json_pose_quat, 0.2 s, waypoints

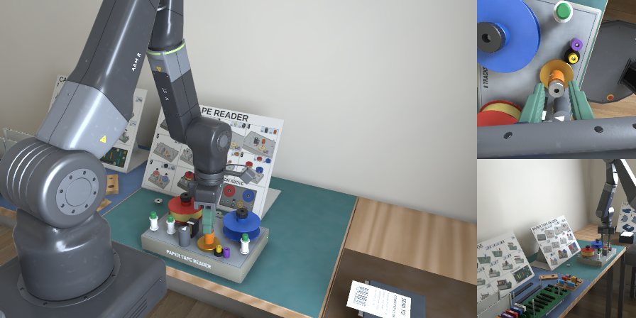R 370 -106 851, 0 1 -100, -96 -29 0, 31. Base. Camera -298 -470 1389, 82 36 -43, 42 -91 4
{"arm": {"position": [0.370, -0.106, 0.851], "rotation": [0.003, -0.804, 0.595, 0.005], "gripper": 0.031}, "base": [0.000, 0.000, 0.000]}

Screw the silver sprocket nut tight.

{"arm": {"position": [0.369, -0.106, 0.889], "rotation": [0.003, -0.803, 0.596, 0.004]}}
